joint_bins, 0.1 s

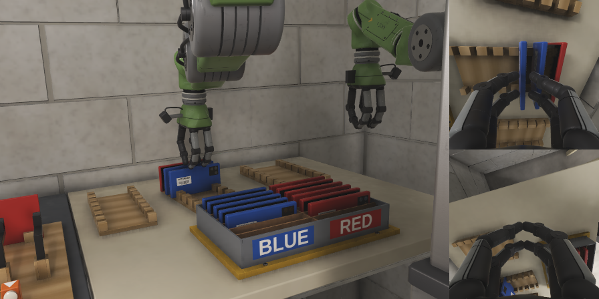R joints 19 -20 91 40 123 144 -63, 472 -334 171, 0 0 -100, -98 22 0, 0, tips 18 -8 144, 18 4 144, -18 5 143, -18 -6 143. L joints -15 31 35 30 33 -110 -124, 655 59 95, 11 1 -99, 99 10 11, 15, tips 18 16 147, 18 -16 147, -18 -16 147, -18 15 146. Torso joints 792. Base. Camera -270 391 317, 89 -40 -20, -42 -91 -4

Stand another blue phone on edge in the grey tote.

128 128 128 128 128 128 128 0 128 125 130 128 132 131 128 132 132 128 124 132 128 128 126 129 127 131 126 30 128 128 128 128 128 128 128 128 128 128 128 128 128 128 128 128
